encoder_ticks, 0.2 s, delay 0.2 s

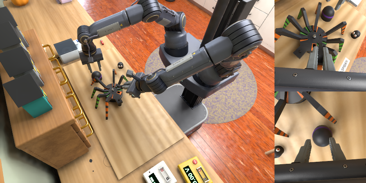R joints -30 62 -62 61 -144 -76 -96, 619 -186 98, 0 5 -100, 98 -21 -1, 40. L joints -7 33 1 100 -139 -33 -81, 543 29 135, 27 -69 -67, -83 -52 19, 9. Torso joints 513. Base. Camera 769 497 821, -31 -49 -82, -85 53 0
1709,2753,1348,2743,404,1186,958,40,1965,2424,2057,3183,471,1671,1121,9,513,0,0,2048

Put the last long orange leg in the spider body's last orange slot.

1707,2770,1335,2730,396,1188,993,40,1969,2455,2050,3189,500,1717,1141,0,513,0,0,2048
